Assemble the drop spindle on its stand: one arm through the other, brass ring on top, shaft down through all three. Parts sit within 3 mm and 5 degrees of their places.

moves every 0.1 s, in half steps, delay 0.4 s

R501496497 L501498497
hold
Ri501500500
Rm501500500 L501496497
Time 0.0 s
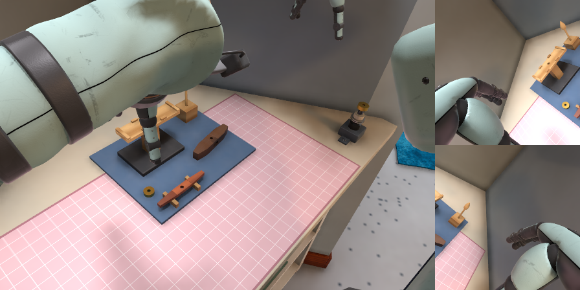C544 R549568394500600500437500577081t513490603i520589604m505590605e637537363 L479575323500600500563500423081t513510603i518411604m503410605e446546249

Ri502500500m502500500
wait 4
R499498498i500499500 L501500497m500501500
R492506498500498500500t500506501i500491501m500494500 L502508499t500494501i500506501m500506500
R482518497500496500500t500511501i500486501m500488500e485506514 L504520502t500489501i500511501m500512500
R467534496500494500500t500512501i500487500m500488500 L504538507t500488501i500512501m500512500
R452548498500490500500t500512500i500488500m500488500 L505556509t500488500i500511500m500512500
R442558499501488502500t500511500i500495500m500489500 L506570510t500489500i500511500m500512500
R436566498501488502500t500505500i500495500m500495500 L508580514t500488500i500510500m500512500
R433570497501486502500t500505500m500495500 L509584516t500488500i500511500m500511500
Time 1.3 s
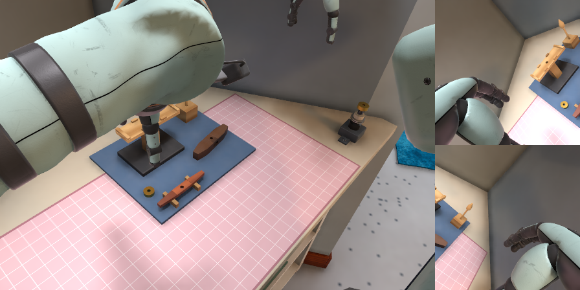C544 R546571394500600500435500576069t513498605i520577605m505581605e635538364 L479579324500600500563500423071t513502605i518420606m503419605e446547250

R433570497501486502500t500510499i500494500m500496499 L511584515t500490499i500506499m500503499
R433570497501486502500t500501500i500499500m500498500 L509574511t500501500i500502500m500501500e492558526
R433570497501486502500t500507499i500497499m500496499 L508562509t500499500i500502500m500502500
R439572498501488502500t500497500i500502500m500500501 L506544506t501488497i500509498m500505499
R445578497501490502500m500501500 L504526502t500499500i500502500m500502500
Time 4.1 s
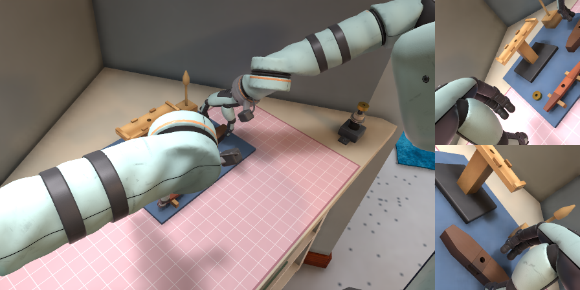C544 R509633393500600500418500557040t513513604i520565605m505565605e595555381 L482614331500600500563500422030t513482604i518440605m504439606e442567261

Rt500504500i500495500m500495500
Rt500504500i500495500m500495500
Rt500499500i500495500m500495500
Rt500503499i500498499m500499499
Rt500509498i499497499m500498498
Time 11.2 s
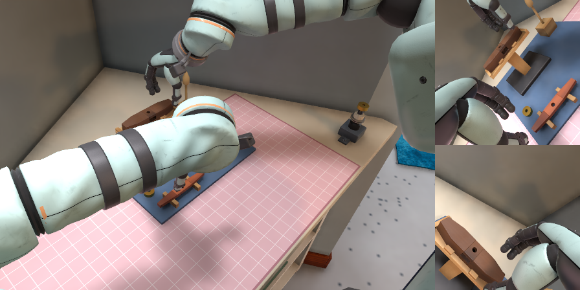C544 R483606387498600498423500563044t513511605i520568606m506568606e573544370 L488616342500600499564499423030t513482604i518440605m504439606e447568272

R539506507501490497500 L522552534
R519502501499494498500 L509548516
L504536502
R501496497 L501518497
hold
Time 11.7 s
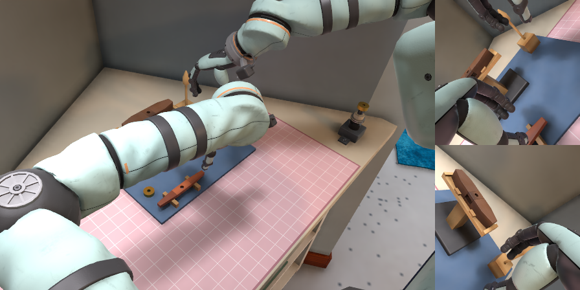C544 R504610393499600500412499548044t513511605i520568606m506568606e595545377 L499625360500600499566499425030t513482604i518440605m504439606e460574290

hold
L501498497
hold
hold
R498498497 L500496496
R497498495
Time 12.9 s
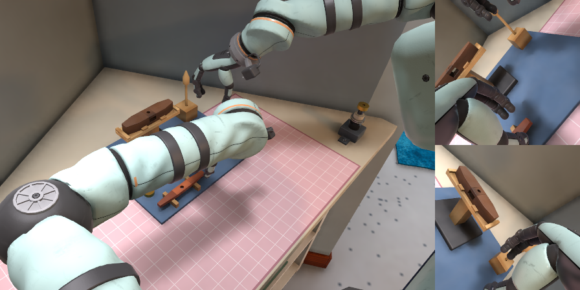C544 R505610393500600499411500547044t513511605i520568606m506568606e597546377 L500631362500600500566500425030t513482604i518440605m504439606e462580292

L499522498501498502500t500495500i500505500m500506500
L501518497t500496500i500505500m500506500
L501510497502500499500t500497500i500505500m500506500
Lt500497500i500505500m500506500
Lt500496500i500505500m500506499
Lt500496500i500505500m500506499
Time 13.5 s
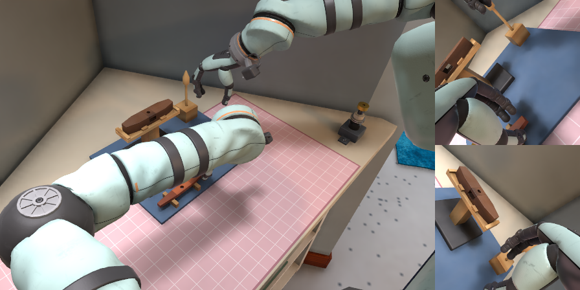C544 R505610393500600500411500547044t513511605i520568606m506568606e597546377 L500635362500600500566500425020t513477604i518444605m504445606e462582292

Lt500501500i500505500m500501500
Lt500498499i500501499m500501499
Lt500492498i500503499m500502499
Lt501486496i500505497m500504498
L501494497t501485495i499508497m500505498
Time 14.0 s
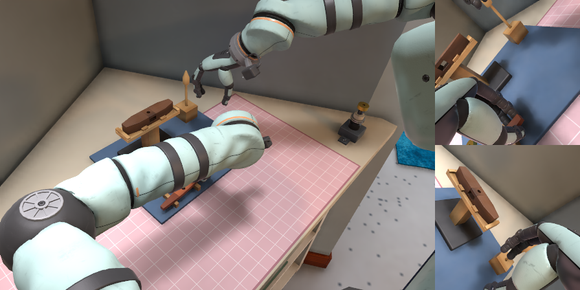C544 R505610393500600500411500547044t513511605i520568606m506568606e597546377 L500637362500600500566500425009t513474605i518451606m503453606e462583292

L501490497
L499478498t501487496m501506497
L498468497500504500500i500509497
L500462496499516498500
L499462494500526496500
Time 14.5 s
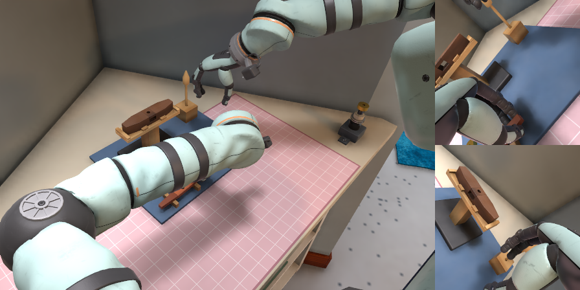C544 R505610393500600500411500547044t513511605i520568606m506568606e597546377 L500637362500600500566500425007t513472604i518453605m503453605e462583292

L498468492501532495500
L496476493500536493500e472520472
L497478495500536493500
L499478494500536493500
L499478494500536493500
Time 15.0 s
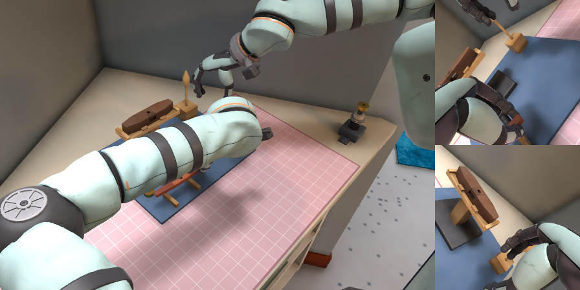C544 R505610393500600499411500547044t513511605i520568606m506568606e597546377 L500629362502600500558499419007t513472604i518453605m504453605e459580289

L499480494500536493500
L499480494500536493500
L497480495499536494500
L500480496499536494500
L500480496500536493500
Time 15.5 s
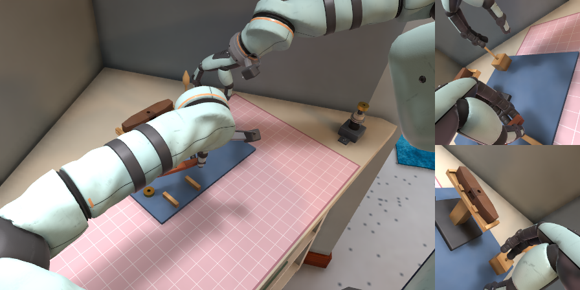C544 R505610393500600500411500547044t513511605i520568606m506568606e598546377 L499624360508600499527497404007t513472604i518453605m504453605e453583282

L499480494500536493500
L499480494501536495500
L499480494501536495500
L499480494500536493500
L500478496499536494500
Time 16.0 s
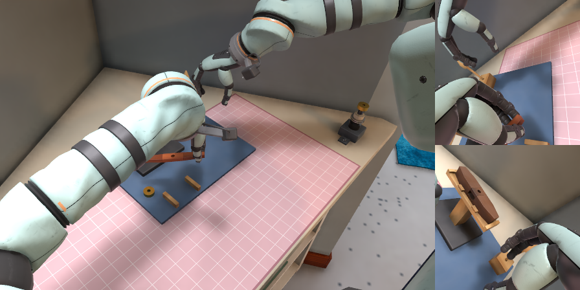C544 R505610393500600500411500547044t513511605i520568606m506568606e598546377 L499619359513599495492496400007t513472604i518453605m504453605e450586278

L498478497499536494500
L500478496500536493500
L499480494500536493500
L497478495500536496500
L496478498500534496500
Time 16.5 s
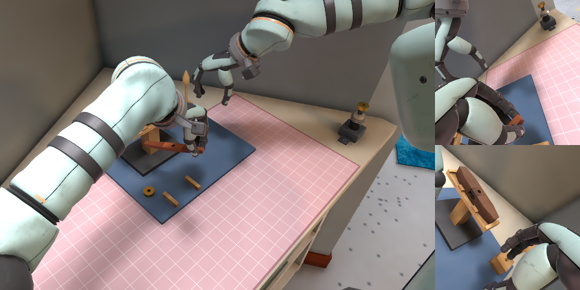C544 R505610393500600500411500547044t513511605i520568606m506568606e598546377 L498614358516598491459498409007t513472604i518453605m504453605e450588277

L491484505500526496500
L489488509501516497500
L491492505
hold
hold
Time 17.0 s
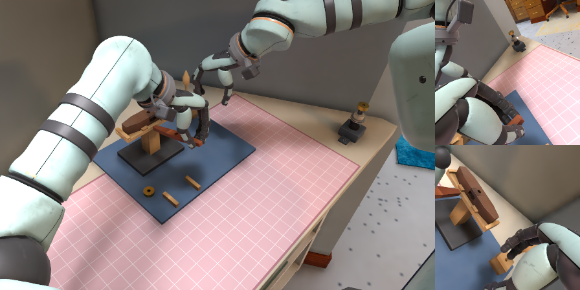C544 R505610393500600500411500547044t513511605i520568606m506568606e598546377 L498609358518597485431501428007t513472604i518453605m504453605e453587282

L501498497500500500500
hold
hold
L498496501501498497500
L497496506502496492500t502486496i499507497
L495498507
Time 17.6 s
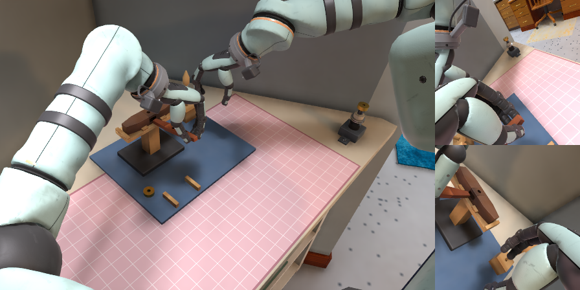C544 R505610393500600500411500547044t513511605i520568606m506568606e598546377 L496607359518597484426503433007t513472604i518453605m504453605e455587284

L495498503
L497498499505500504500
L502502496509500508500
L505510493513500514500
L505518493517500518500
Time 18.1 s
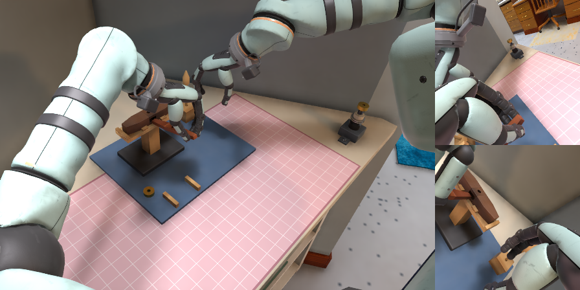C544 R505610393500600500411500547044t513511605i520568606m506568606e598546377 L495608361522596485427506432007t514472604i518453605m504453605e455588284

L502522496518500519500
L499520498517500518500
L499512498510500510500
hold
hold
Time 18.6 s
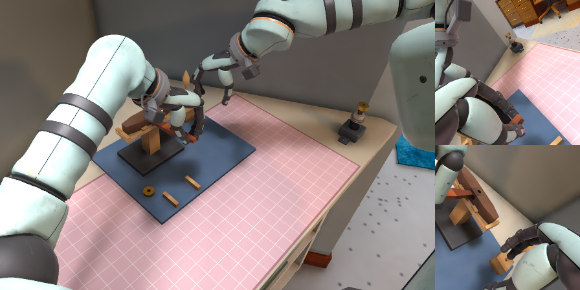C544 R505610393500600500411500547044t513511605i520568606m506568606e598546377 L495611361512599494426505432007t514472605i518453605m504453605e453590282

hold
L495498503500504504500
L487502510500506507500
L482502517501506506500
L476498523
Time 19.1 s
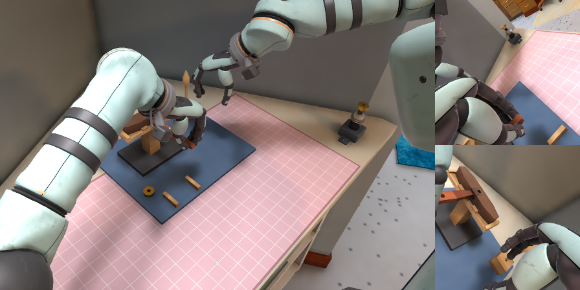C544 R505610393500600500411500547044t513511605i520568606m506568606e598546377 L494614361504600502426504433007t514472605i518453605m504453605e452592280

L475498524
L474498522
L474496522
L475496521
L480496517
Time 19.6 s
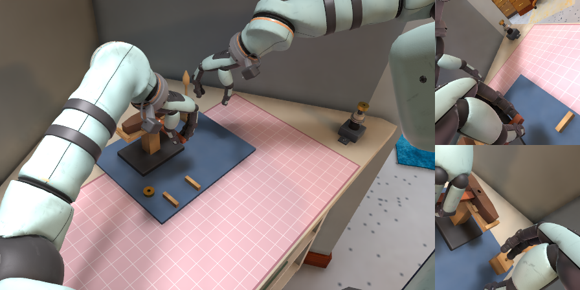C544 R505610393500600500411500547044t513511605i520568606m506568606e597546377 L489615366500600502424501436007t514472605i518453605m504453605e454591283

L486496513
hold
L497498499
hold
hold
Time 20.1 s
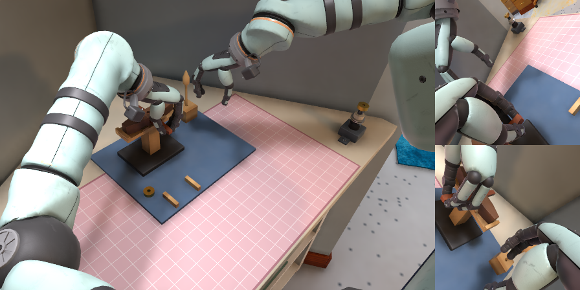C544 R505610393500600500411500547044t513511605i520568606m506568606e598546377 L483615372500600502424501436007t514472605i518453605m504453605e458589287

Lt501490497i499506498m500505498
Lt500497499i500502499m500502499
Lt500501500i500499500m500499500
Lt500501500i500499500
Lt500501500i500498500m500498500
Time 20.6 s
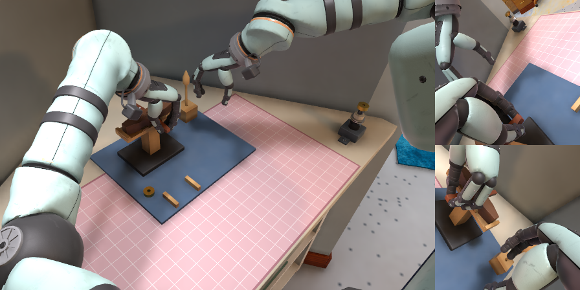C544 R505610393500600500411500547044t513511605i520568606m506568606e598546377 L482615373500600502424501436007t514472605i518453605m504453605e459589288

Lt500502500i500498500m500497500
Lt500505500i500494500m500493500
Lt500510500i500489500m500488500
Lt499512500i500486500m500486500
hold
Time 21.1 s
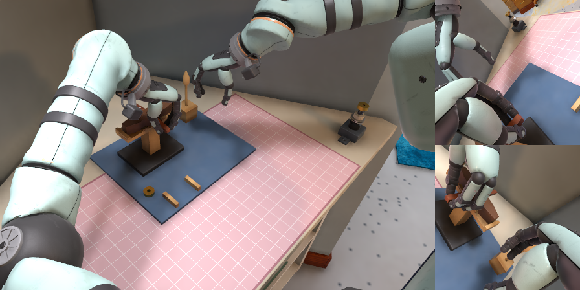C544 R505610393500600500411500547044t513511605i520568606m506568606e598546377 L482615373500600502424501436011t514474605i518451605m504451605e459589288

hold
hold
Lm499499500
hold
L502494496
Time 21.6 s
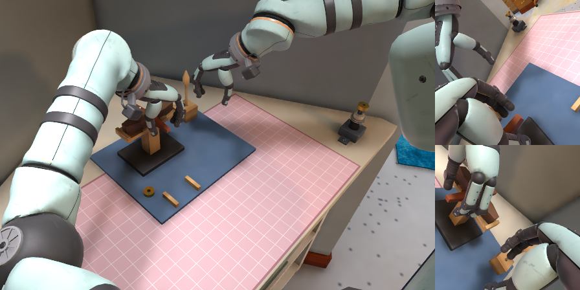C544 R505610393500600500411500547044t513511605i520568606m506568606e598546377 L482615373500600502424501435038t513486605i518436605m504436606e459589288

L507486492t500499500
L512474484
L516464472500494500500
L515464461498488501500
L497482455498478501500
L482502453499470498500
L477514453498466497500
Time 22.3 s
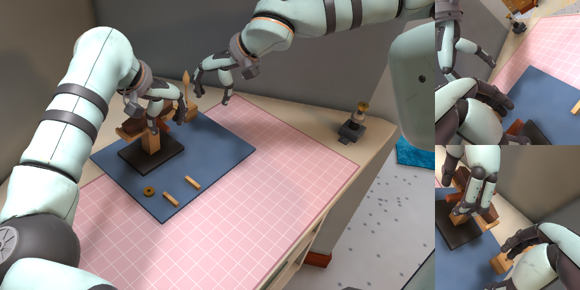C544 R505610393500600499411500547044t513511605i520568606m506568606e598546377 L483612371500600502424501435040t513487605i518435605m503434606e458588287

L476518454499464498500
L477520456499466498500
L478526457497466499500
L477546465497468499500
L480564474499474498500
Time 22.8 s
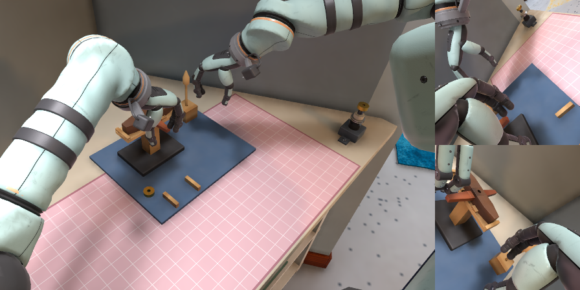C544 R505610393500600500411500546044t513511605i520568606m506568606e598546377 L482610360499600501440501420040t513487605i518435605m503434606e448588275

L489572493500486500500
L497572506
L501556509
L502534503
L502514499500500500500
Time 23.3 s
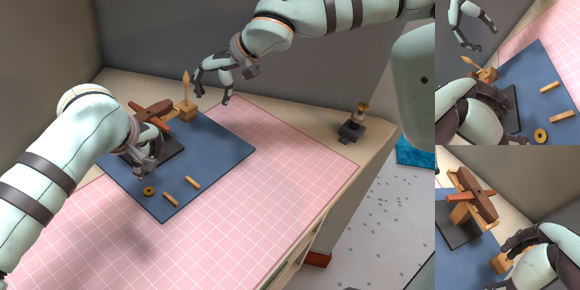C544 R505610393500600500411500547044t513511605i520568606m506568606e598546377 L476621350500600500467501406040t513487605i518435605m503434606e442592261

hold
L502498499
hold
hold
hold
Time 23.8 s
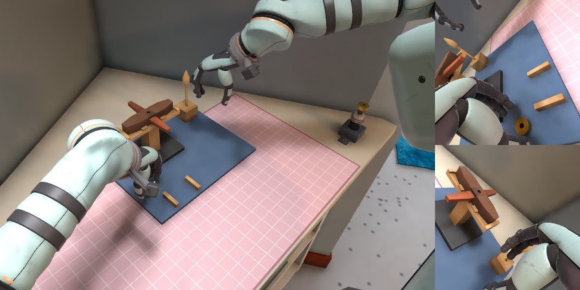C544 R505610393500600500411500547044t513511605i520568606m506568606e598546377 L475635352500600500469500405040t513487605i518435605m503434606e444600261

hold
L502494499
hold
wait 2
L502506499t500494500i500505500m500506500
L500516500
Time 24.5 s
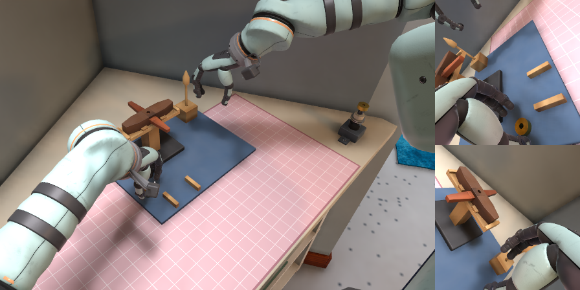C544 R505610393500600500411500547044t513511605i520568606m506568606e597546377 L475635352500600500469500405040t513487605i518435605m503434606e444600261

L499518498i500505500m500506500
L501516497t500495500i500505500m500506500
L502510499t500495500i500505500m500506500
Lt500495500i500505500m500506500
Lt500494500i500505500m500506500
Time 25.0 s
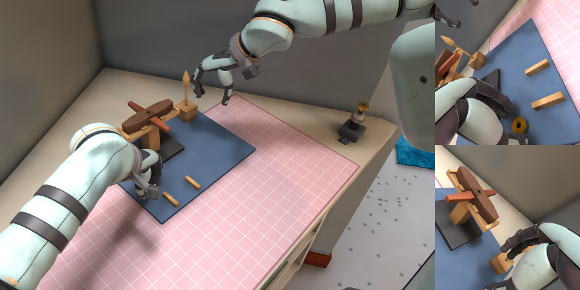C544 R505610393500600500411500547044t513511605i520568606m506568606e597546377 L475637352500600500469500405031t513482605i518439605m503439606e444601261

Lt500493500i500505500m500506500
Lt500492499i500506500m500506500
Li500506500m500506500
Lt500492498i499502499m500502499
Lt501487497i499505498m501502498
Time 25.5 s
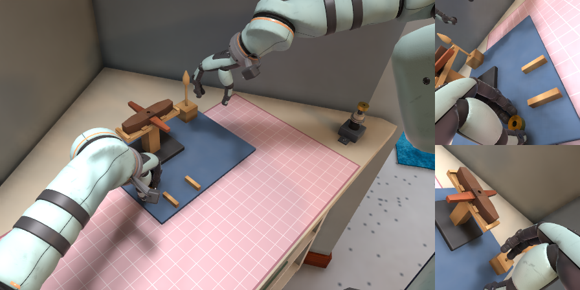C544 R505610393500600500411500547044t513511605i520568606m506568606e597546377 L475639352500600500469500405019t513479605i518446605m503448606e444602261

Lt501481494i499508496m501503497
L501500497m501504498
L502498499m500505498
L502492499500498500500t501484495i499509497
L500480500500496500500
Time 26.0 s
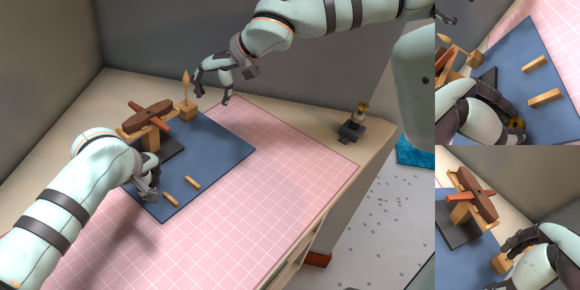C544 R505610393500600500411500547044t513511605i520568606m506568606e597546377 L475639352500600500469500405015t513477605i518449606m503451606e444602261

L501466502501494502500
L503446501501492502500
L502426503500488500500
L501410506500484500500
L501402509500482500500
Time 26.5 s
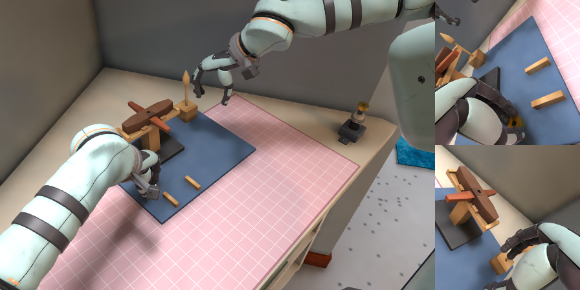C544 R505610393500600500411500547044t513511605i520568606m506568606e597546377 L475637352500600500471500404014t513475605i518448605m503450606e444601261

L499404522500478500500
L498414540500476500500
L497444567500474500500
L497476587500474500500
L497494587503476501500
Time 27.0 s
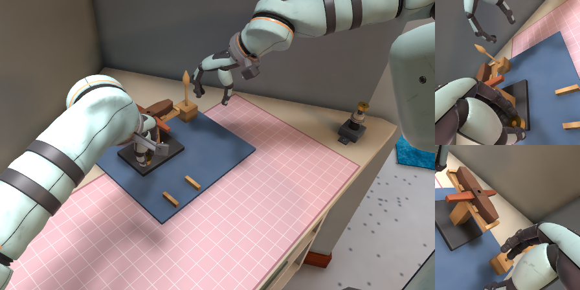C544 R505610393500600500411500547044t513511605i520568606m506568606e598546377 L475615355500600500485500401014t513475605i518448605m503450606e443588265

L498502575503480501500
L499510549503488501500
L499514522502494503500
L499510505
hold
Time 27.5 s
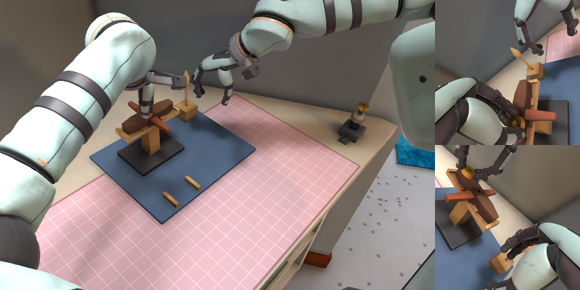C544 R505610393500600499411500547044t513511605i520568606m506568606e597546377 L473606375501600499508499400014t513475605i518448605m503450606e452579281

L501500497
L501498497502500499500
hold
L501498497
L501502497503500501500
